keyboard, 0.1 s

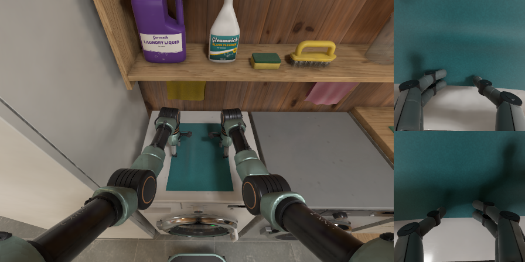R 134 712 468, 0 100 0, 1 0 100, 48, tips 0 -33 145, 12 32 147, -12 32 147. L -104 711 474, 1 100 0, -1 0 -100, 48, tips 0 33 145, 12 -32 146, -12 -32 146. Base. Head 0 50. Camera 1586, 0 77 64, 100 0 0

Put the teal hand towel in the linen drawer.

R> x1 L> s1 x1
